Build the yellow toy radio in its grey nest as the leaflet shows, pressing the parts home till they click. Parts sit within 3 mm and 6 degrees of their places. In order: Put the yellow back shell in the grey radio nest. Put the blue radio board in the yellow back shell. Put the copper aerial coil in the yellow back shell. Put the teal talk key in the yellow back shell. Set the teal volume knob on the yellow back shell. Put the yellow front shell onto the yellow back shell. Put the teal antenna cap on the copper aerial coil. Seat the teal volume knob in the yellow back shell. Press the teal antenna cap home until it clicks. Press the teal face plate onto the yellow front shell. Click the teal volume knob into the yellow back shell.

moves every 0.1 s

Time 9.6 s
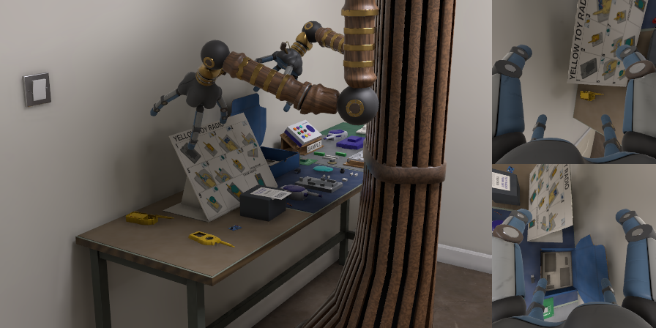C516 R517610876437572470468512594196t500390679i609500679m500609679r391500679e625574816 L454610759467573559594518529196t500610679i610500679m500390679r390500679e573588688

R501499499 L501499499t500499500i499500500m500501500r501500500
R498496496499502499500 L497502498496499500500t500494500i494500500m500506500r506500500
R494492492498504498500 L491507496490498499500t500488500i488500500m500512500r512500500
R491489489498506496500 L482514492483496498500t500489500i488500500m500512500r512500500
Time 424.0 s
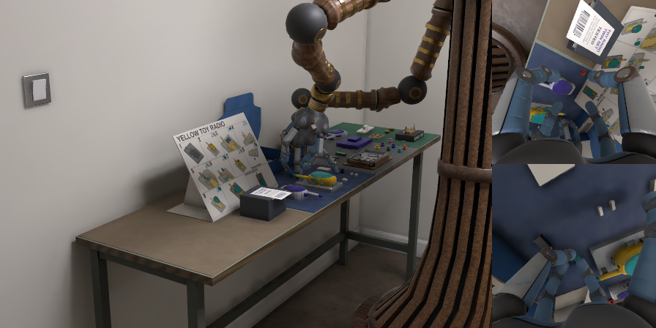C516 R549690867497599486477486404011t500492677i640500661m498523682r470500679e655612877 L540653791466594509428480433080t500550679i550500679m500450679r450500679e540535699

Rm499501500
hold
Rm499501501
Rm499501501
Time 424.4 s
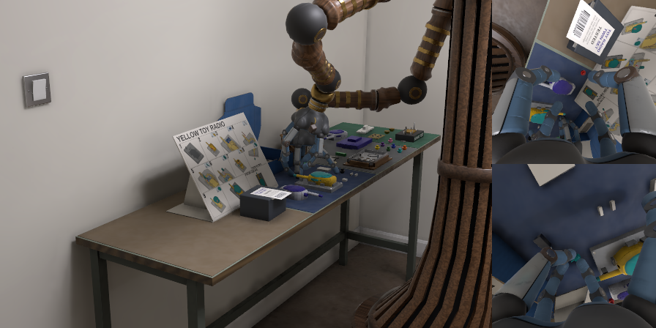C516 R549690867497599486477486404013t500492677i640500661m497525682r470500679e655612877 L540653791466594509428480433080t500550679i550500679m500450679r450500679e540535699

Rm499501501
Rm499501500
Rm499501500
hold
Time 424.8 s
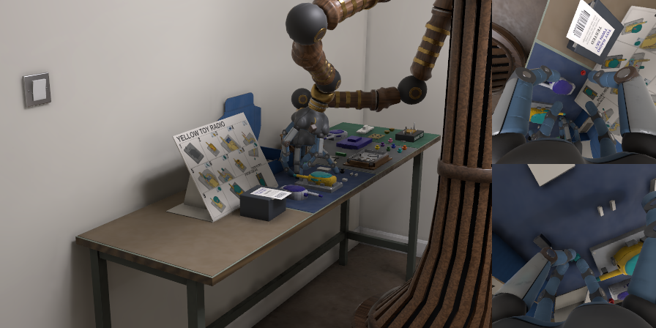C516 R549690867497599486477486404014t500492677i640500661m496526683r470500679e655612877 L540653791466594509428480433080t500550679i550500679m500450679r450500679e540535699

Rt500495501m502505499
Rt500486501m504503498
Rm503500498
Rm502497498
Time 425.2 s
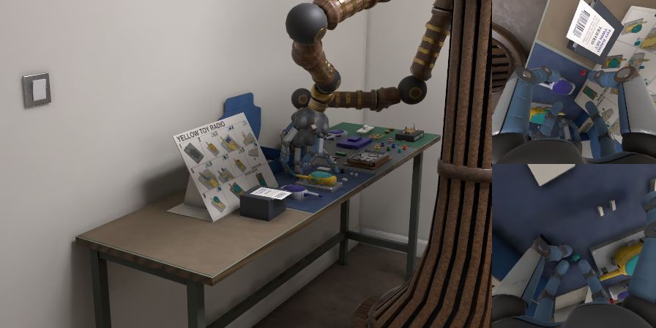C516 R549690867497599486477486404029t500480678i640500661m499528681r470500679e655612877 L540653791466594509428480433080t500550679i550500679m500450679r450500679e540535699

Rm501497498
hold
hold
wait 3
R501494500
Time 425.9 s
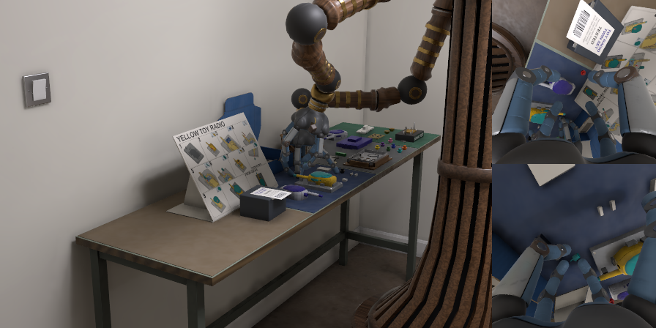C516 R549689867497599486477486404027t500478678i640500661m500525679r470500679e655612877 L540653791466594509428480433080t500550679i550500679m500450679r450500679e540535699

R501490500501500500500
R500490497504500499500
R499491494507501499500
R498493493509501498500
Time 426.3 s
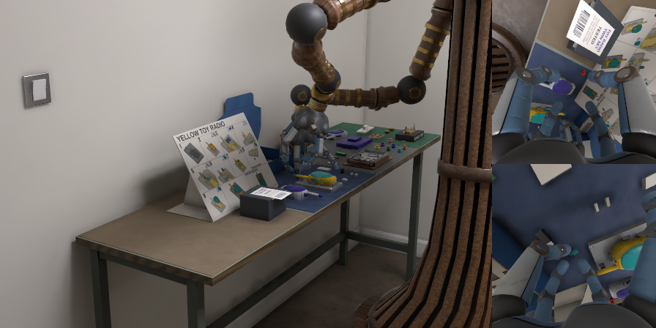C516 R548685865498600494476494403027t500478678i640500661m500525679r470500679e654612876 L540653791466594509428480433080t500550679i550500679m500450679r450500679e540535699

R499495494508501498500
R500496497505501499500
hold
hold
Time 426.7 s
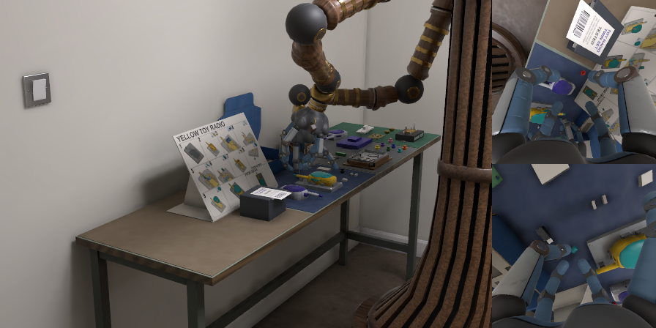C516 R548684864500600500475500403027t500478678i640500661m500525679r470500679e652611875 L540653791466594509428480433080t500550679i550500679m500450679r450500679e540535699

hold
Ri499500500m500497500
Ri487500509
Ri481500512m500498500
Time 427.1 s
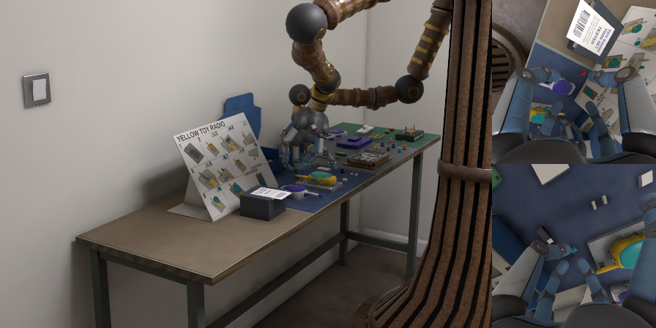C516 R548685864500600500475500403025t500478678i633500665m500523679r470500679e652611875 L540653791466594509428480433080t500550679i550500679m500450679r450500679e540535699

Ri481500511
Ri480500510
Ri480500508
Ri479500507
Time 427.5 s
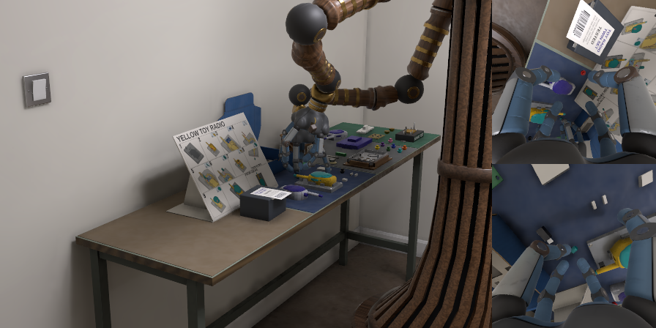C516 R548684864500600500475500403025t500478678i608500678m500522679r470500679e652611875 L540653791466594509428480433080t500550679i550500679m500450679r450500679e540535699

Ri479500506
Ri479500505
Ri479500503
Ri479500502
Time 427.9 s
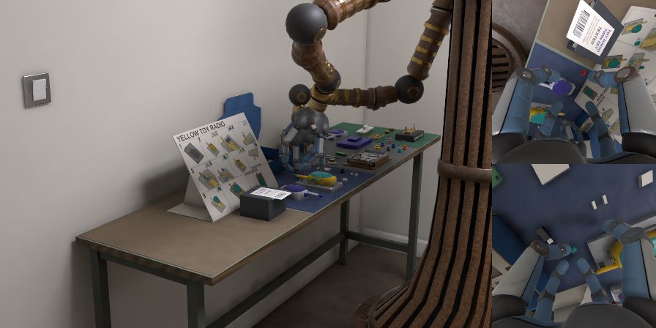C516 R548684864500600500475500403025t500478678i582500684m500522679r470500679e652611875 L540653791466594509428480433080t500550679i550500679m500450679r450500679e540535699

Ri479500501
Ri497500498
Ri479500498
Ri485500500
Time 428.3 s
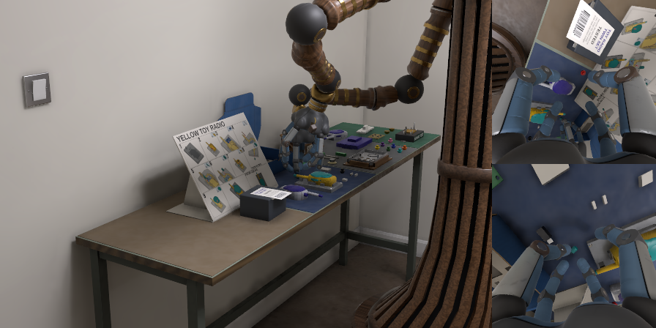C516 R548684864500600500475500403025t500478678i562500683m500522679r470500679e652611875 L540653791466594509428480433080t500550679i550500679m500450679r450500679e540535699

Ri487500501
Ri488500501
Ri487500500
Ri486500499
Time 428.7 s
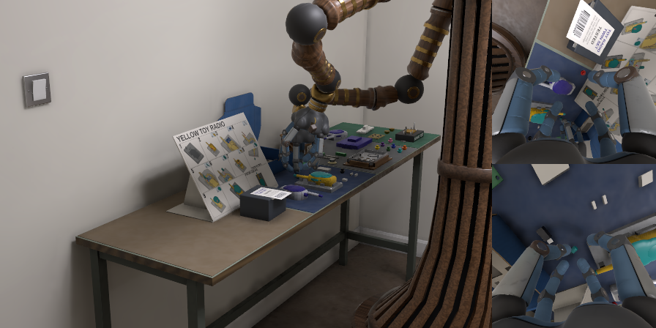C516 R548685864500600500475500403025t500478678i546500684m500522679r470500679e652611875 L540653791466594509428480433080t500550679i550500679m500450679r450500679e540535699

Ri485500498
Ri485500497
Ri485500497
Ri487500497
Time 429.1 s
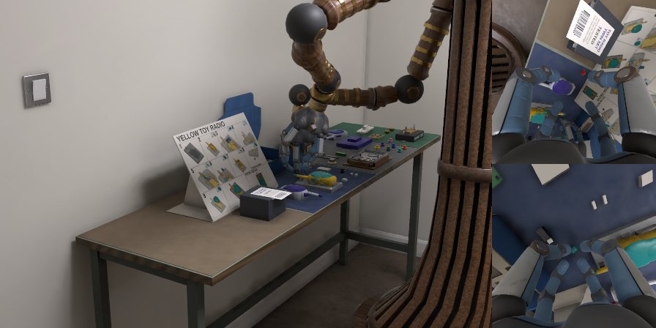C516 R548684864500600500475500403025t500478678i528500681m500522679r470500679e652611875 L540653791466594509428480433080t500550679i550500679m500450679r450500679e540535699

hold
hold
R501504500
R501509500
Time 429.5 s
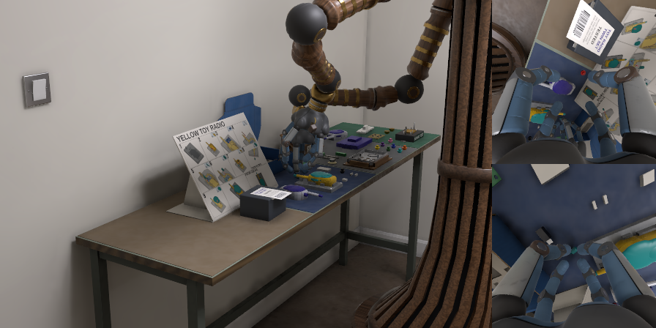C516 R547686864500600500475500403025t500478678i522500679m500522679r470500679e652611875 L540653791466594509428480433080t500550679i550500679m500450679r450500679e540535699

R501510500
R501509501
R501506501
R501504500
